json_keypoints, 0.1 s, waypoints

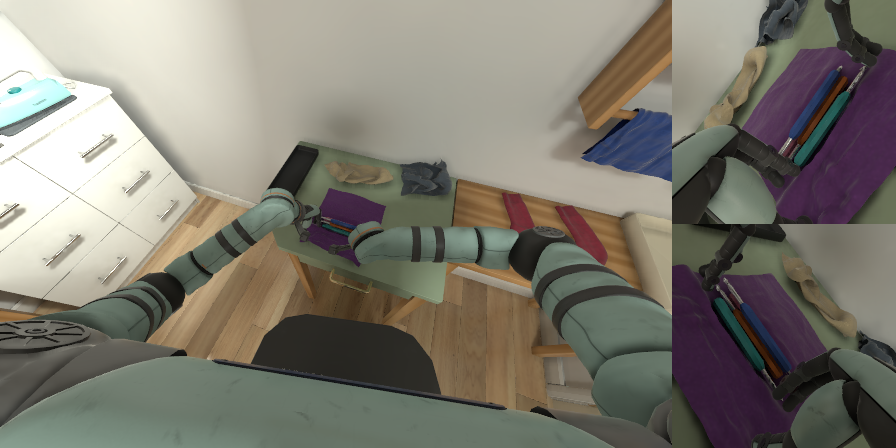R 404 -14 801, -9 2 -100, 100 -3 -9, 33, tips 13 16 104, 18 62 106, 3 61 106. L 449 135 802, -9 2 -100, -88 46 8, 35, tips 9 -14 102, 21 -61 109, 2 -62 106. Base. Camera 106 10 1401, 52 8 -85, 13 -99 -1
{"right": {"points": [414.4, -16.5, 920.0, 377.4, -13.3, 802.9, 430.1, -14.9, 798.1], "thumb": [12.5, 16.3, 104.5], "index": [18.3, 62.3, 105.8], "middle": [3.1, 61.4, 105.6]}, "left": {"points": [459.1, 132.4, 921.2, 424.5, 147.5, 804.0, 473.2, 122.2, 799.3], "thumb": [9.3, -13.7, 102.1], "index": [20.7, -60.5, 108.7], "middle": [2.3, -62.3, 105.8]}, "base": [0.0, 0.0, 0.000]}

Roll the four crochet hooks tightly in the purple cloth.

{"right": {"points": [403.1, -12.2, 912.5, 367.9, -9.7, 794.7, 422.0, -11.3, 791.0], "thumb": [13.2, 16.5, 104.9], "index": [17.6, 62.9, 105.7], "middle": [3.1, 62.2, 105.7]}, "left": {"points": [449.6, 133.9, 912.3, 416.2, 148.7, 794.4, 467.2, 122.2, 790.7], "thumb": [11.1, -14.2, 103.7], "index": [19.7, -66.4, 107.7], "middle": [3.3, -62.6, 105.8]}}
